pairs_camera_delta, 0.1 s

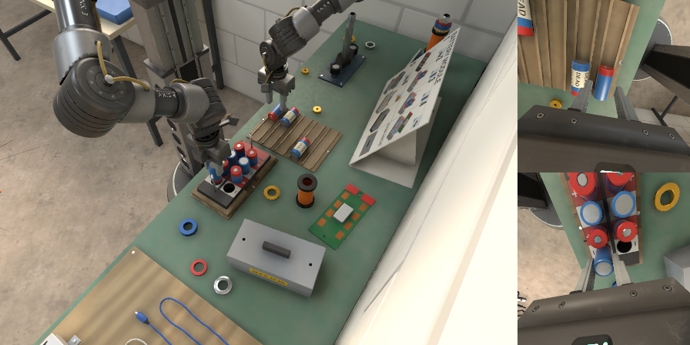R -125 -13 1006, 4 57 82, 81 46 -36, 31. L 57 -230 1189, 4 57 82, -81 -47 36, 41. Base. Camera 1708, -4 -57 -82

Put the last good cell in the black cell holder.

R: position x=+0 y=+7 z=+11 rotation rx=-0.1 ry=+0.0 rz=+0.0 grip=-30 | L: position x=-1 y=+11 z=+16 rotation rx=-0.1 ry=-0.2 rz=-0.4 | base forward=+0 left=+0 turn_left=+0.0
